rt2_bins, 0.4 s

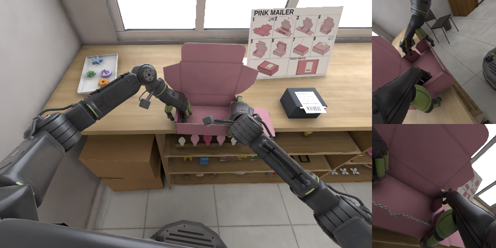R 527 -104 843, 28 -2 -96, 96 -8 28, 96, tips 15 -11 121, 21 111 121, 4 131 113, -13 110 120, -28 105 102. L 526 105 821, 0 0 -100, -7 100 0, 30, tips 15 -24 124, 21 -69 126, 4 -69 125, -12 -69 122, -27 -71 109. Base. Head 8 53. Camera 93 11 1370, 60 8 -80, 14 -99 0

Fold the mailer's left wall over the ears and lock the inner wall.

0 128 128 128 128 128 128 0 128 120 126 128 130 126 127 127 127 128 132 126 128 133 125 135 129 156 112 126 131 176 128 128 128 128 128 128 128 128 128 128 128 128 128 128 128 128 128 128 128 128
